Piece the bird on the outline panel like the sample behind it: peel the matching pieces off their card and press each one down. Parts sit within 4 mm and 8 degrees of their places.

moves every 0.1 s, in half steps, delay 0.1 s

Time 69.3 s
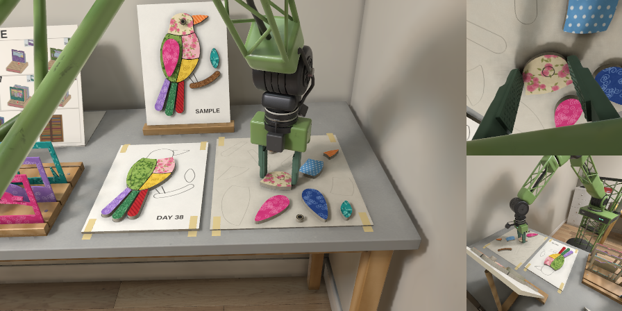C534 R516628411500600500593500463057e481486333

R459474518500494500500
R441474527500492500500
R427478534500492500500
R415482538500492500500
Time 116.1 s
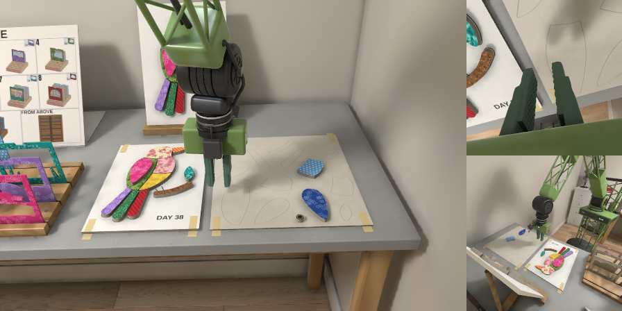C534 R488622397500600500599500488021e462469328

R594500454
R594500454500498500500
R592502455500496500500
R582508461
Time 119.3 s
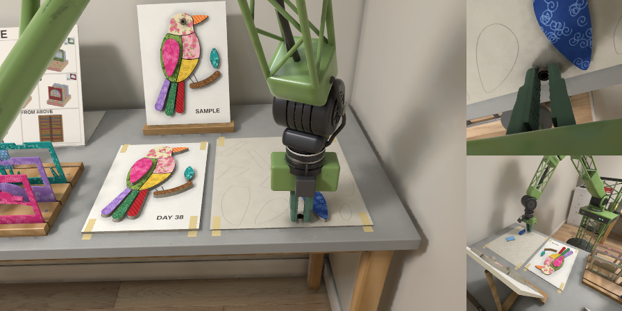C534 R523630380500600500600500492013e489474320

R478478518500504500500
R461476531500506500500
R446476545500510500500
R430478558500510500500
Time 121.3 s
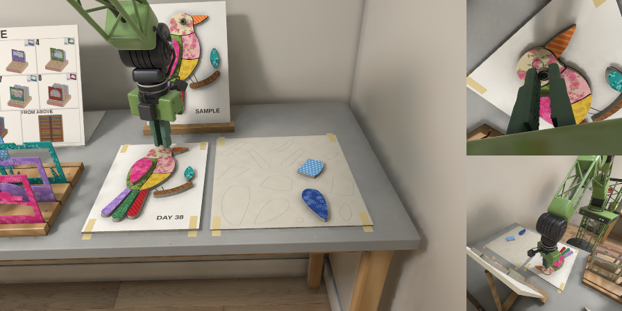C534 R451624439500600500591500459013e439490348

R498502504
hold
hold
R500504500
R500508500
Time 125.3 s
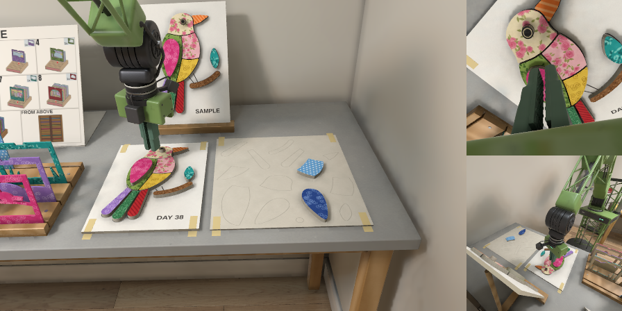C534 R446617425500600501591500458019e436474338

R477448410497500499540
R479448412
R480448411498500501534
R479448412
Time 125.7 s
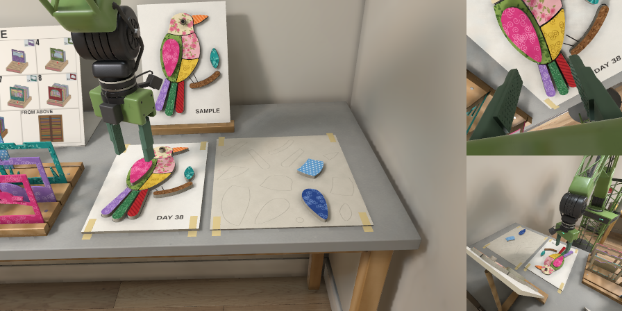C534 R442606405500600500591500458068e433457324

R480450414500500500531
R481456424
R486462436
R490472457
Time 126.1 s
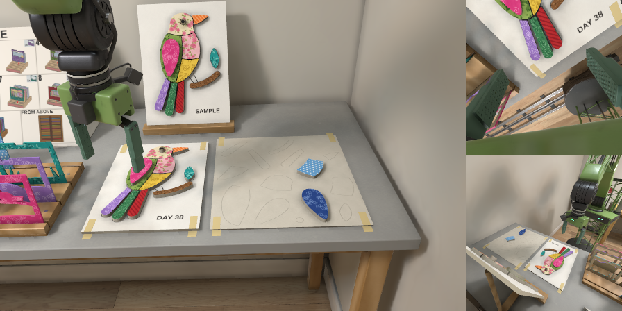C534 R438597389500600501591500458104e430446313

R495482473
R497492488
R500498496
hold
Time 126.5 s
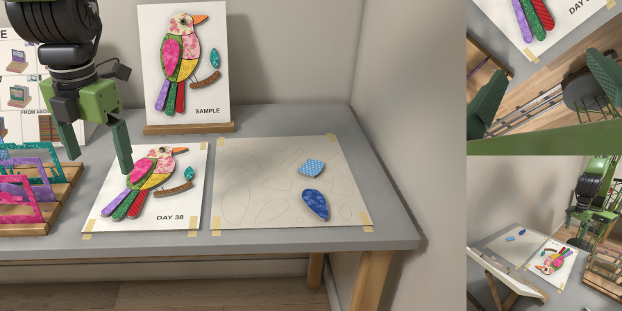C534 R437592382500600501591500458104e429441307

hold
hold
hold
hold
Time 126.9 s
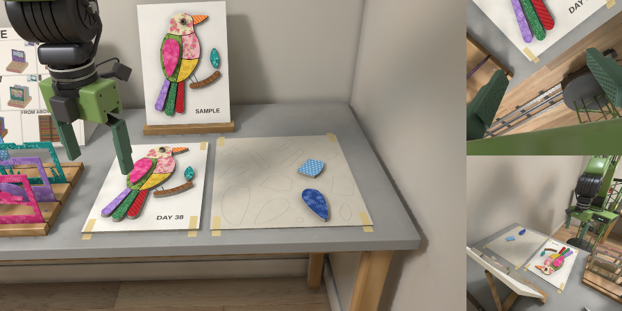C534 R437592382500600500591500458104e429441307

hold
hold
hold
hold
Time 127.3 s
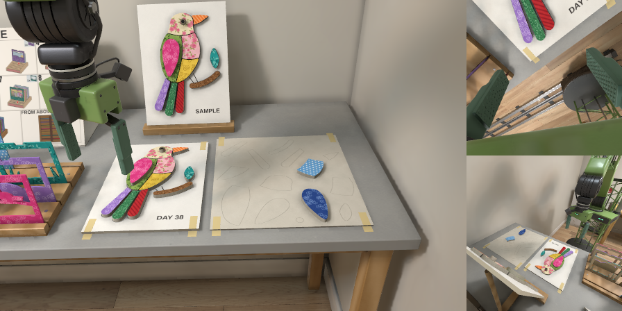C534 R437592382500600500591500458104e429441307

done
